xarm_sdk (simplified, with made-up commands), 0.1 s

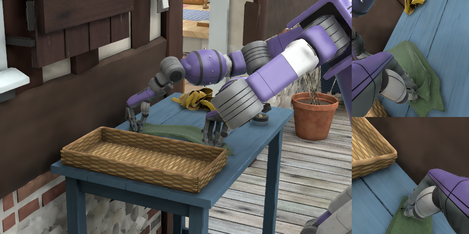R 661 90 802, 3 1 -100, 95 32 3, 0, tips 14 39 126, 20 52 126, 4 52 126, -12 47 122. L 378 126 802, 17 17 -97, -79 61 -3, 0, tips 15 -38 125, 21 -52 126, 5 -46 125, -12 -47 122. Base. Camera -190 1675 1450, 39 -86 -32, -91 -41 1
right.set_servo_cartesian([660.7, 89.6, 801.9, 178.2, 0.2, 108.8])
right.set_gripper_position(0)
right.move_thumb(13.9, 39.0, 125.5)
right.move_index(20.3, 52.3, 126.2)
right.move_middle(4.5, 51.6, 125.6)
right.move_ring(-12.5, 47.0, 122.0)
left.set_servo_cartesian([378.1, 126.3, 801.7, -178.2, 14.2, -127.5])
left.set_gripper_position(0)
left.move_thumb(14.8, -38.1, 125.1)
left.move_index(20.7, -51.7, 126.0)
left.move_middle(4.8, -46.4, 125.1)
left.move_ring(-12.5, -47.2, 122.0)
base.move(0.0, 0.0, 0.0)

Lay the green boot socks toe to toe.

right.set_servo_cartesian([661.6, 90.7, 800.9, 178.2, 0.1, 108.8])
right.move_thumb(15.9, 37.0, 123.5)
right.move_index(21.3, 58.4, 126.1)
right.move_middle(3.5, 60.6, 125.6)
right.move_ring(-12.5, 59.1, 122.0)
left.set_servo_cartesian([376.0, 127.3, 800.7, -178.2, 14.2, -127.4])
left.move_thumb(15.8, -36.1, 124.1)
left.move_index(20.7, -58.7, 126.0)
left.move_middle(3.8, -60.4, 126.1)
left.move_ring(-12.5, -60.2, 122.0)
